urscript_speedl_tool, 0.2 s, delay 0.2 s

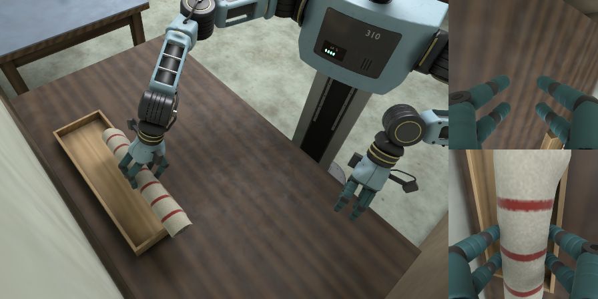R -179 723 433, -26 94 -21, 73 33 60, 45, tips 19 -30 130, 19 31 131, -19 31 131, -19 -30 131. L 320 658 327, -24 91 -35, -51 -42 -75, 29, tips 19 23 131, 19 -23 131, -19 -23 131, -19 23 131. Base. Camera 818, 4 81 59, 100 -5 0

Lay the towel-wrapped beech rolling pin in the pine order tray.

speedl(in_tool([0.145, -0.078, 0.030, 0.00, -0.01, -0.03]), a=5) # right
rq_move(186) # right
set_thumb([0.000, 0.000, 0.000]) # right
set_index([0.000, 0.000, 0.000]) # right
set_middle([0.000, 0.000, 0.000]) # right
set_ring([0.000, 0.000, 0.000]) # right
speedl(in_tool([0.000, 0.000, 0.000, 0.00, 0.00, 0.00]), a=5) # left
rq_move(187) # left
set_thumb([0.000, 0.000, 0.000]) # left
set_index([0.000, 0.000, 0.000]) # left
set_middle([0.000, 0.000, 0.000]) # left
set_ring([0.000, 0.000, 0.000]) # left
set_base([0.000, 0.000, 0.00])
